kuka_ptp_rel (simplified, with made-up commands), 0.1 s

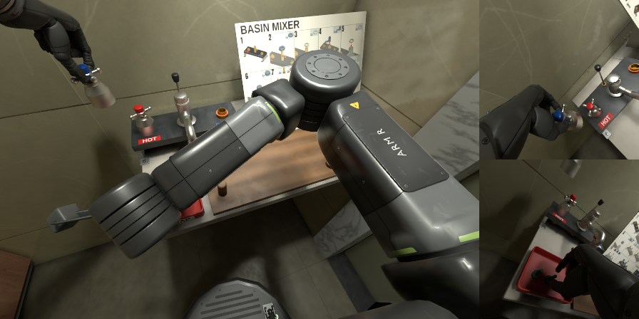R joints 102 -2 -95 120 -121 104 -59, 340 88 928, 6 -1 -100, 100 -3 6, 7, tips 16 31 124, 16 63 125, 7 44 72, -10 40 63, -22 40 56. L joints 123 47 -93 94 86 -79 42, 550 216 1126, 0 0 -100, -99 11 0, 9, tips 17 -29 124, 15 -61 125, 7 -45 63, -10 -43 56, -22 -42 51. Torso joints 243. Base. Head -11 46. Camera 114 -13 1326, 62 -13 -78, -19 -98 2

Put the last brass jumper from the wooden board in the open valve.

R: PTP_REL {A1 3.68, A2 1.27, A3 0.21, A4 0.82, A5 3.24, A6 -1.79, A7 0.18}
R: GRIP(7.1)
L: GRIP(0.0)
